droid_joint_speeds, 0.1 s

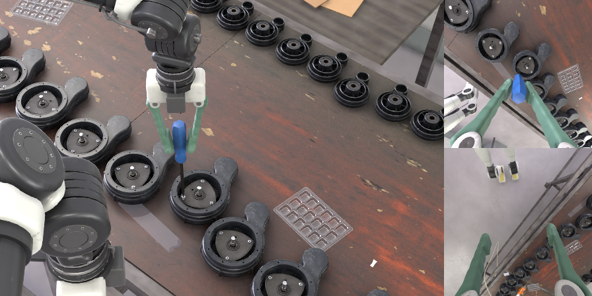R joints 156 -9 -92 87 -83 39 -172, 424 85 406, 0 0 -100, 0 100 0, 124. L joints -30 124 40 86 -67 24 20, 563 546 195, 2 -9 -100, 99 -10 3, 23. Torso joints 465. Camera 503 -343 1241, 10 64 -77, 99 -12 3

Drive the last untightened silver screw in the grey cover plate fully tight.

[0.00, 0.00, 0.00, 0.00, 0.00, 0.00, 0.00, 0.00, 0.06, 0.02, -0.09, 0.07, 0.05, -0.04, -0.44, 1.00, 0.000]
